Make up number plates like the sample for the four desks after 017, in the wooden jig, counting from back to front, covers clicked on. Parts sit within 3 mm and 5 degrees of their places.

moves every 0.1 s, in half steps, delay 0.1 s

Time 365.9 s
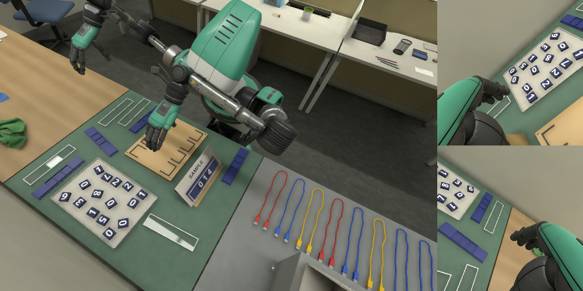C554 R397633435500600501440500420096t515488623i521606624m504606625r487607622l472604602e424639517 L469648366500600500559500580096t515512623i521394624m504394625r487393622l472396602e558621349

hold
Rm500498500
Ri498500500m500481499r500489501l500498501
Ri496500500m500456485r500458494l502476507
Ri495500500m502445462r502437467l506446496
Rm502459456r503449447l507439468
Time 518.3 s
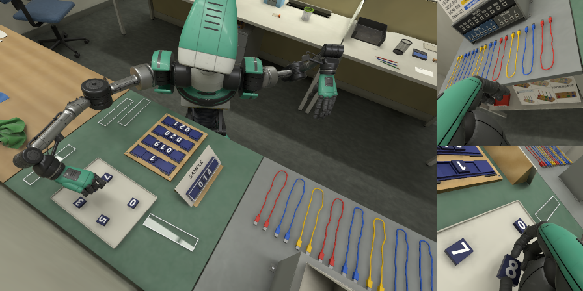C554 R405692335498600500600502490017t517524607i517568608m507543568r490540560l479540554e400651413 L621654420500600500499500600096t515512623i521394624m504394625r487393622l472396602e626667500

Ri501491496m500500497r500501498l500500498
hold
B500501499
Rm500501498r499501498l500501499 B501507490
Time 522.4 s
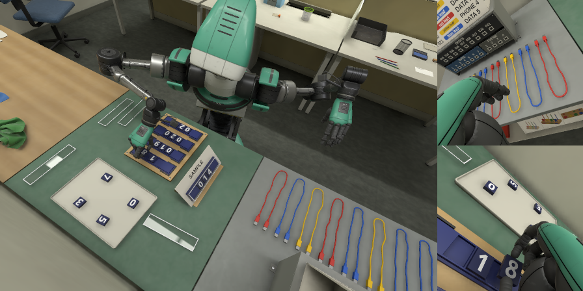C554 R443699378489599493452488413018t517524607i517568608m507545563r490543556l478542551e398648463 L623654385500600500526500597096t515512623i521394624m504394625r487393622l472396602e648667462

hold
R500500500502500500500
hold
Rt499508497i502491497
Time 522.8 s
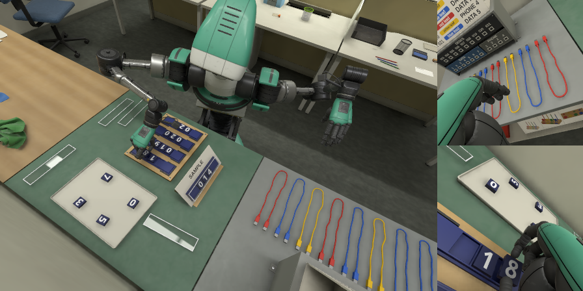C554 R444700378489599493451489413018t517524607i517568608m507545563r490543556l478542551e398648462 L623654385500600500526500597096t515512623i521394624m504394625r487393622l472396602e648667462

R500500500499498496500
R500504500496494491500
R500508500494494491500
R500510500
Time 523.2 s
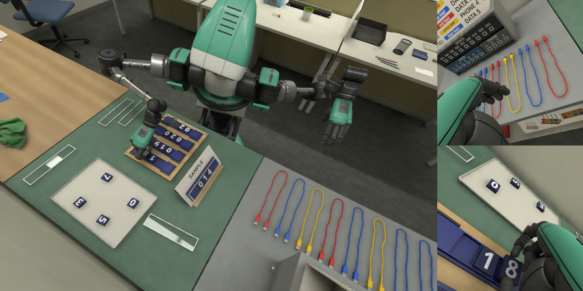C554 R444700378492599492452489413018t516524607i518568609m507545563r490543556l478542551e398649464 L623654385500600500526500597096t515512623i521394624m504394625r487393622l472396602e648667462

R502508501500500498500
R507504502501500496500
R504504501503500489500
R498508500506500476500
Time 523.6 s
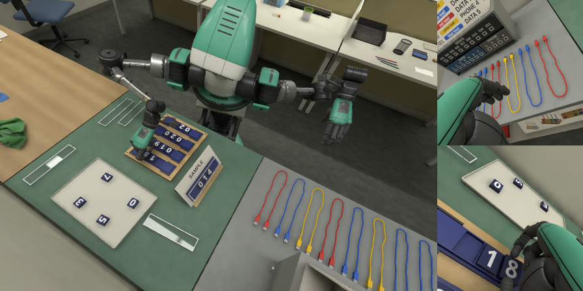C554 R444702378495599491453489412018t516524607i518568609m507545563r490543556l478542551e398650465 L623654385500600500526500597096t515512623i521394624m504394625r487393622l472396602e648667462

R496510499506500474500
R496506499504500483500
hold
hold
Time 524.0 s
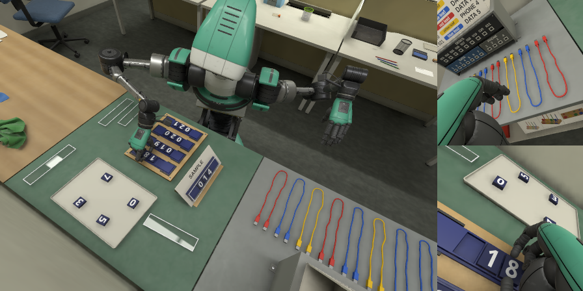C554 R445703378509599494452499412018t516524607i518568609m507545563r490543556l478542551e397652469 L623653385500600500526500597096t515512623i521394624m504394625r487393622l472396602e648666462

Rt500506498i500493497
Rt500502499i500498499
Rt500499500i500501500
hold
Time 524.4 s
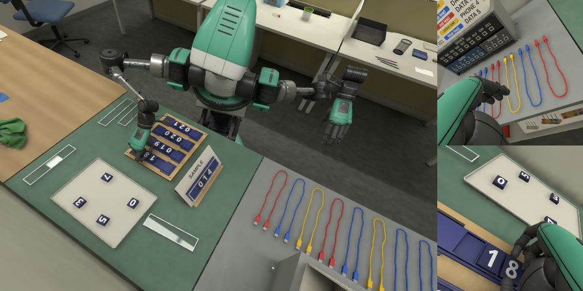C554 R444703378509599494452499412018t516524607i517568608m507545563r490543556l478542551e397652469 L623654385500600500526500597096t515512623i521394624m504394625r487393622l472396602e648667462

Rt500497500i500502500
Rt500497500i500503500
Rt499495500i499506500m500499502r500499501l500499501
Rt500497500m500499505r500499502l500498504
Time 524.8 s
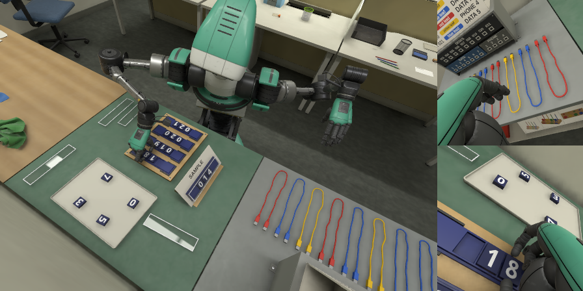C554 R444703378509599495452500412022t516521607i518571608m507545563r490543556l478542551e397652469 L623654385500600500526500597096t515512623i521394624m504394625r487393622l472396602e648667462

Ri499503499m500498507r500498506l500499503
Rt501500499m500499507r500499504l501498503
R500496500m500500506r500497504l501499504
R500482500r500498504l501499504
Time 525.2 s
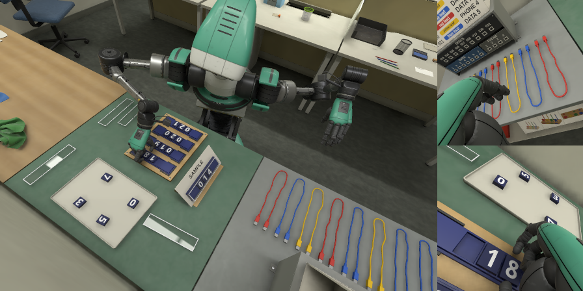C554 R444703378509599495452500412025t516519606i516575608m507543571r490541561l478539555e397652469 L623654385500600500526500597096t515512623i521394624m504394625r487393622l472396602e648667462

R501466496
R500458475500500502500l500500502
R497460447503498503500r500501501
R495470415503496505500r500501501e514462424
